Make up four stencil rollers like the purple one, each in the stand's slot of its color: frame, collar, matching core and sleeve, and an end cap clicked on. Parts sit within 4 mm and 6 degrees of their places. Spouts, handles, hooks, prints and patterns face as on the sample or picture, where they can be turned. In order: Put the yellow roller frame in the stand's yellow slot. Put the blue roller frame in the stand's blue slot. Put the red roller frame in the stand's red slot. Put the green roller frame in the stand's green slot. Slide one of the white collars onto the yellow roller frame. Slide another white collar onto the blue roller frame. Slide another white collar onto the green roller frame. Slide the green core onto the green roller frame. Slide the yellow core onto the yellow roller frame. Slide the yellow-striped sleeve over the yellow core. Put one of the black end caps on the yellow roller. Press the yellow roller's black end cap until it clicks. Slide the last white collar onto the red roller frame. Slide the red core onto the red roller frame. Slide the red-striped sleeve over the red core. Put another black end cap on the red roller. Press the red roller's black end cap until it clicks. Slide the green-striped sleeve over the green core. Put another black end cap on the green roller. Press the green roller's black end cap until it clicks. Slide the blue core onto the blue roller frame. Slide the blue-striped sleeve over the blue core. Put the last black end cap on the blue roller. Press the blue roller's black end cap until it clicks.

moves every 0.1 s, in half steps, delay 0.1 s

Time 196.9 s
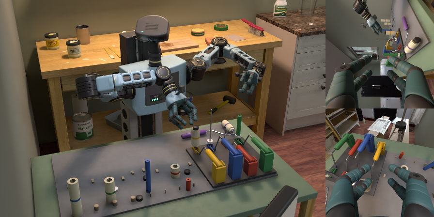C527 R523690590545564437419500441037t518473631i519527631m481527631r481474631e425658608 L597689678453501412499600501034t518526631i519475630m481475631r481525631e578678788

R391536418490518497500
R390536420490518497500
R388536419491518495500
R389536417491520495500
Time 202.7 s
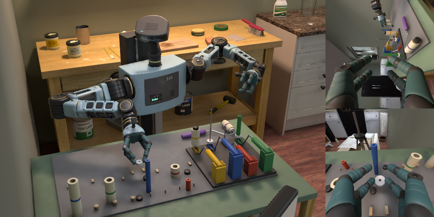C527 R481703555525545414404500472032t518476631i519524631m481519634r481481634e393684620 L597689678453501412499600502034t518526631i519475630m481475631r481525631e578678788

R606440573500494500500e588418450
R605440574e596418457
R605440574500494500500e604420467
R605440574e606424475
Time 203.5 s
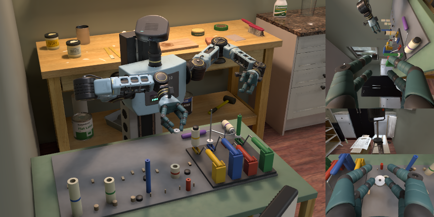C527 R516684579529546416406499467032t518476631i519524631m481519634r481481634e425658608 L597689678453501412499600502034t518526631i519475630m481475631r481525631e578678788

R605444574499494497500
R606448575499494497500
R608454577498494499500e613458537
R610464578500494500500
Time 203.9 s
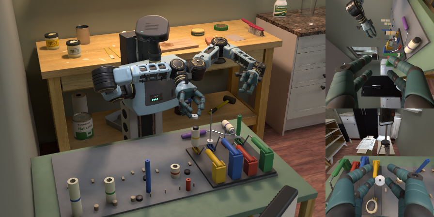C527 R534674591532546417407500464032t518476631i519524631m481519634r481481634e444650611 L597689678453501412499600502034t518526631i519475630m481475631r481525631e578678788

R611474579500492500500
R610494578
R605518574498494499500
R587548561498494499500
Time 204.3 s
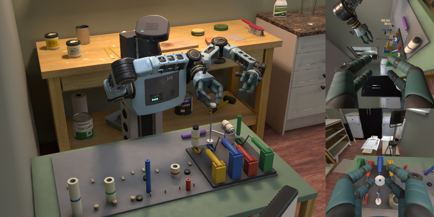C527 R553670604534546418408499461032t518476631i519524631m481519634r481481634e464645619 L597689678453501412499600501034t518526631i519475630m481475631r481525631e578678788

R565574546
R541588529
R520590517
R507586509
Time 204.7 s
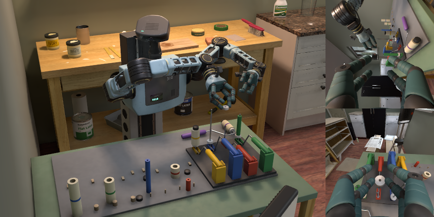C527 R566680612535546418409499460032t518476631i519524631m481519634r481481634e477649624 L597690678453501412499600501034t518526631i519475630m481475631r481525631e578678788

R500582504501498498500
R497572501
R497558501
R497536501
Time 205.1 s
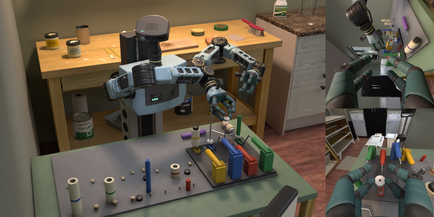C527 R567694613537545419409500459032t518476631i519524631m481519634r481481634e481653623 L597689678453501412499600502034t518526631i519475630m481475631r481525631e578678788

hold
hold
hold
hold
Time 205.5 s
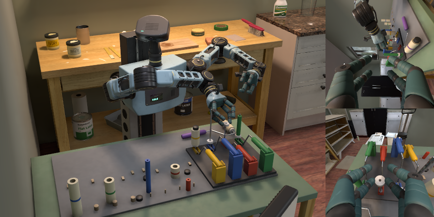C527 R567698613537546419409500459032t518476631i519524631m481519634r481481634e482655622 L597689678453501412499600501034t518526631i519475630m481475631r481525631e578678788

hold
hold
R496498500
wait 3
R496500500
R496504500
R495508501
R496512502
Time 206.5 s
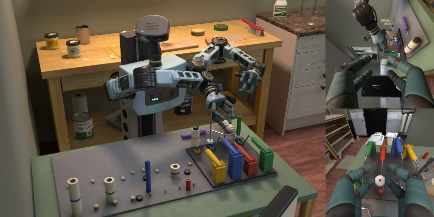C527 R567698613537546419409500459032t518476631i519524631m481519634r481481634e481655622 L597689678453501412499600501034t518526631i519475630m481475631r481525631e578678788

R496512502
hold
R497504501
hold
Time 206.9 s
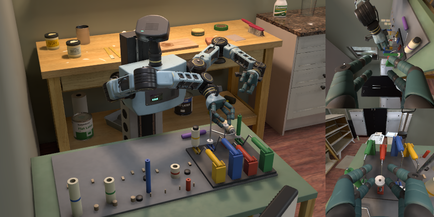C527 R567700613537545419409500459032t518476631i519524631m481519634r481481634e482656622 L597690678453501412499600501034t518526631i519475630m481475631r481525631e578678788

hold
hold
R497510501
R496524500
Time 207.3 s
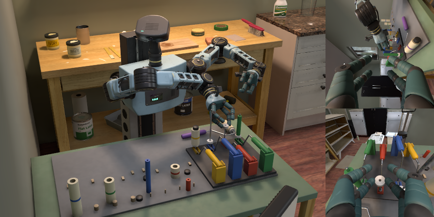C527 R567701613537545419409500459032t518476631i519524631m481519634r481481634e482656622 L597689678453501412499600501034t518526631i519475630m481475631r481525631e578678788

R496544500
R494556499
R494560499499498497500
R494556499
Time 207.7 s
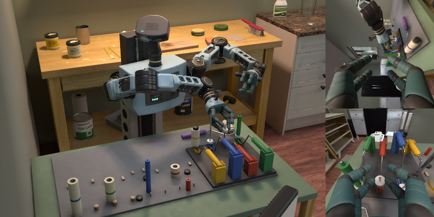C527 R566706613537545419409500459032t518476631i519524631m481519634r481481634e483658621 L597689678453501412499600501034t518526631i519475630m481475631r481525631e578678788

R496544500
R496532500500500500500
R497518501
hold
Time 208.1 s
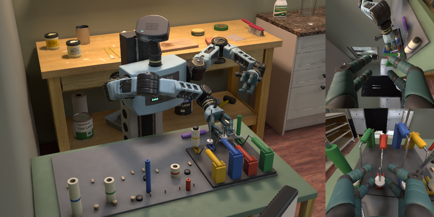C527 R566715613538545419409500458032t518476631i519524631m481519634r481481634e485662620 L597689678453501412499600502034t518526631i519475630m481475631r481525631e578678788

hold
hold
R497498501m500492498r500507498
R497496501m500497499r500502499
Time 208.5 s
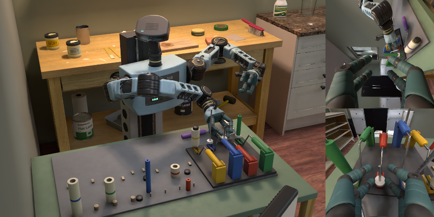C527 R566716613538545419409500458032t518476631i519524631m481519634r481481634e485662620 L597689678453501412499600501034t518526631i519475630m481475631r481525631e578678788

R497490501t500499500i500501500m500501500r500499500
R497484501t500496500i500504500m500504500r500497500
R497468501t500494500i500506500m500505499r500495499
R497448501t500497500i500503500m500512498r500488498
